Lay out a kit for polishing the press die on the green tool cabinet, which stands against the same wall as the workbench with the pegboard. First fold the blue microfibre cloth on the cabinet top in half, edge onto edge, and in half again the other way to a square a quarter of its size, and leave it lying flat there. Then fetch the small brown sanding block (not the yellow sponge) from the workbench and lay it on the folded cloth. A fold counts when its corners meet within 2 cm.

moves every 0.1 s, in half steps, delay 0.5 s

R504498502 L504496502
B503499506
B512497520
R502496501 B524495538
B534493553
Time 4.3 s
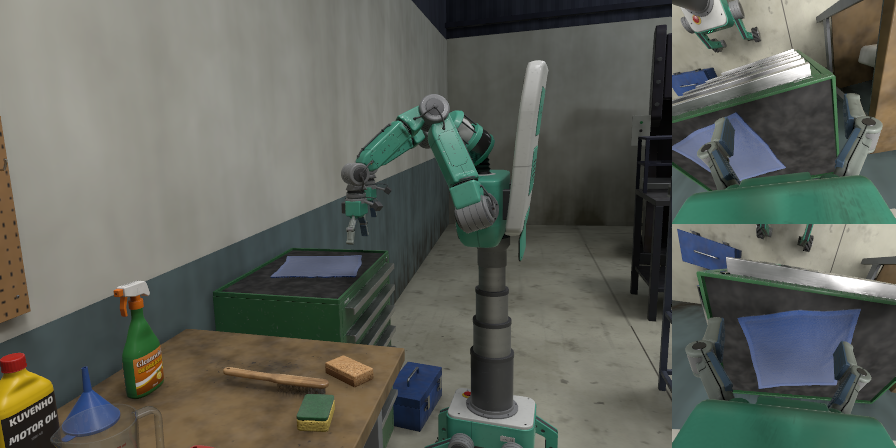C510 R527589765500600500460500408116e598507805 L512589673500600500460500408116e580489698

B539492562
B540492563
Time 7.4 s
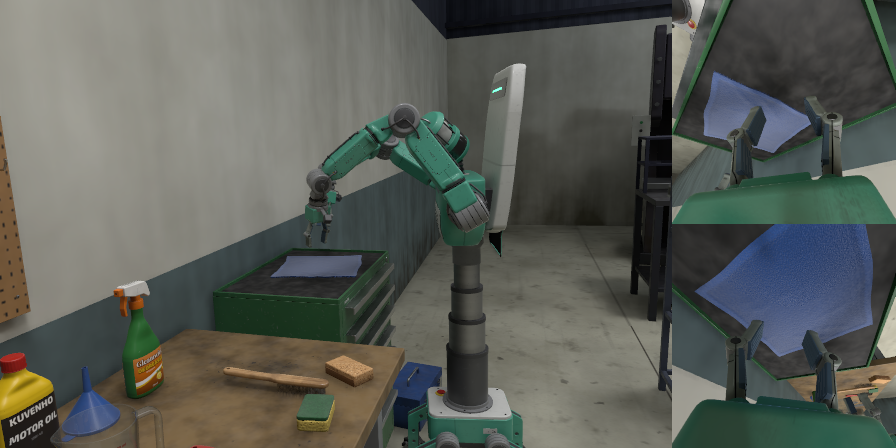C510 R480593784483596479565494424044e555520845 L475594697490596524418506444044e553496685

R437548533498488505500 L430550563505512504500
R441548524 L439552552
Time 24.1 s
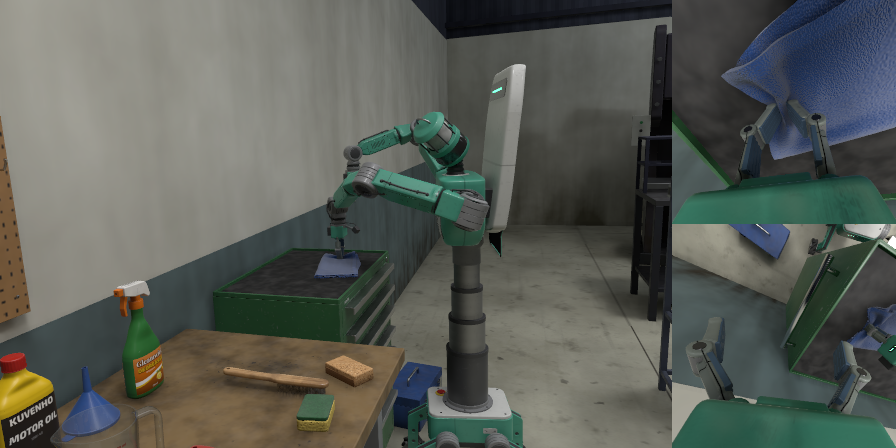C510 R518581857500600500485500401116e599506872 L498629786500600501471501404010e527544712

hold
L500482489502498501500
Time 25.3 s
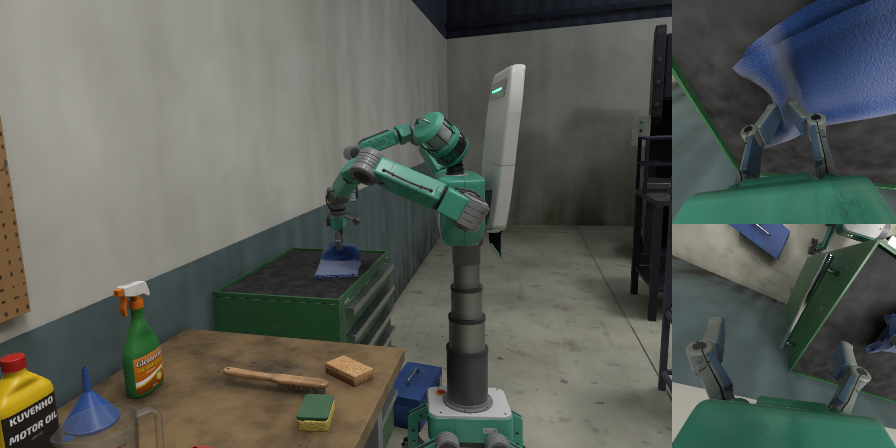C510 R518581857500600499485499401116e599506872 L497615775499599516481516403009e525531695

L498512418529480498500e506520389
L499526419529482498500e509528399
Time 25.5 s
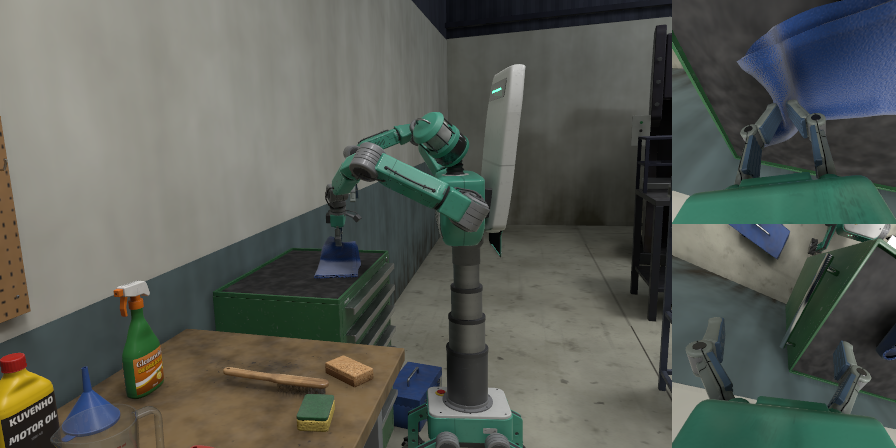C510 R517580856500600499485500401116e599506872 L497610768499597526488526404009e525526682

L500534423527482499500e511530408
L500542428522484499500
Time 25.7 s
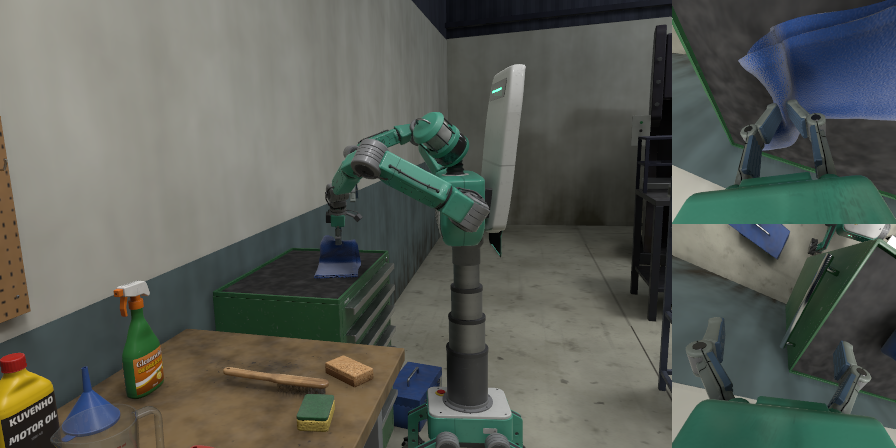C510 R517580856500600499485500401116e599506873 L497607760497593535494535407009e526523670

L500548436519486497500
L501550450514490498500
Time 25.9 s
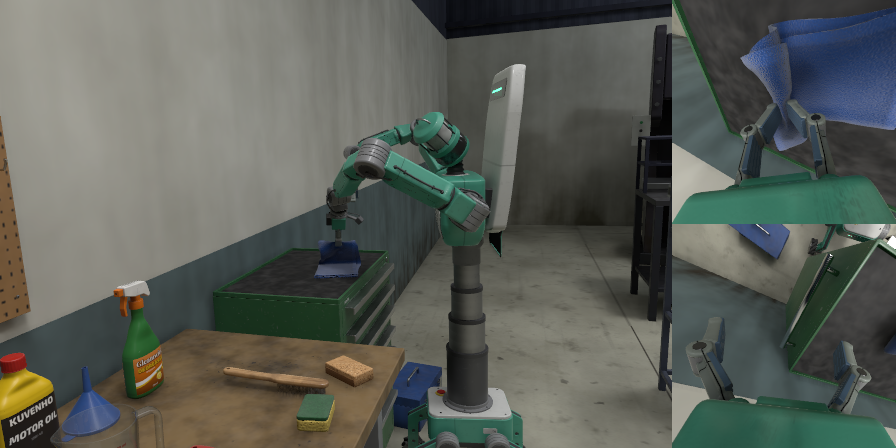C510 R518580857500600499485499401116e599506873 L496608751495589545501545411009e527523658

L501550463511492500500
L502542472506496501500
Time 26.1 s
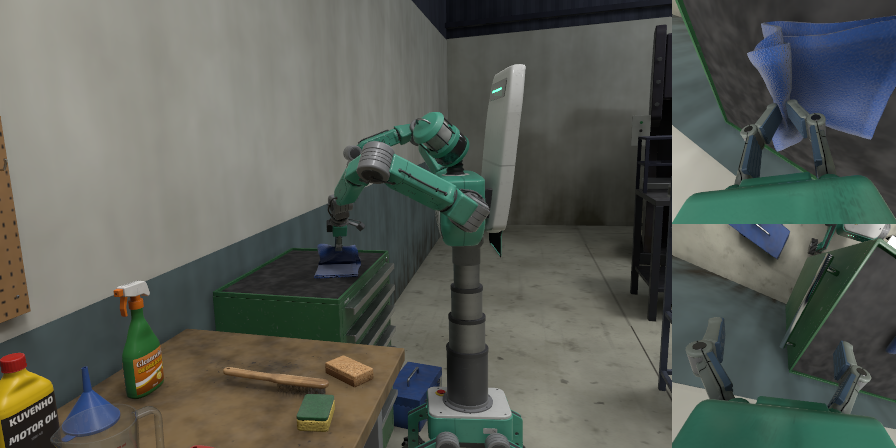C510 R517581856500600499485500401116e599506873 L496611743492584554507554416008e528525647

L502532481504498500500
L501518487
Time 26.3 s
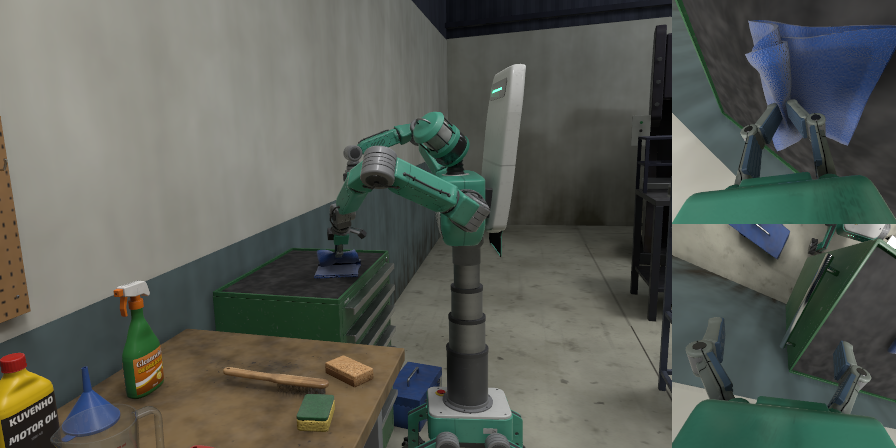C510 R517580856500600500485500401116e599506873 L496615736489580559511560421008e530528638

hold
hold
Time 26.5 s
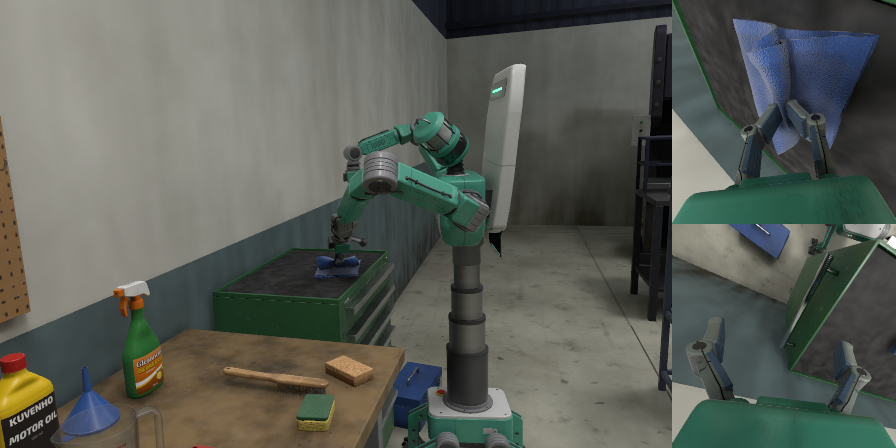C510 R517580856500600500485500401116e599506873 L496621731488577563514564425008e530531633

hold
L502498501500498500510
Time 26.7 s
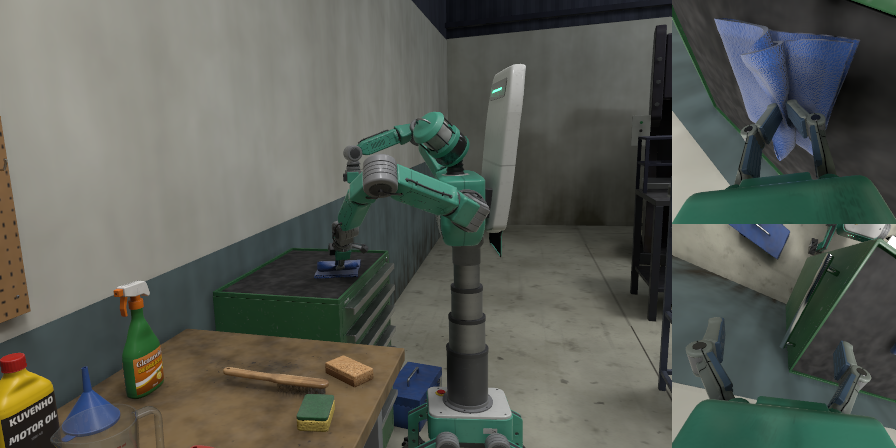C510 R517581857500600500485500401116e599506873 L495625729487575564515566426008e530534631

L501494503
L501490507500500500522
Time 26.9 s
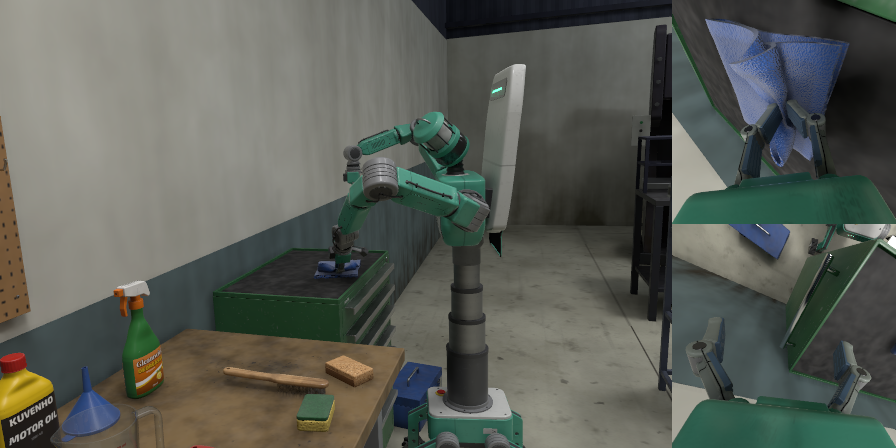C510 R517581856500600500485500401116e599506873 L495627728487575565515566427008e530536630

L500488511
L500488511
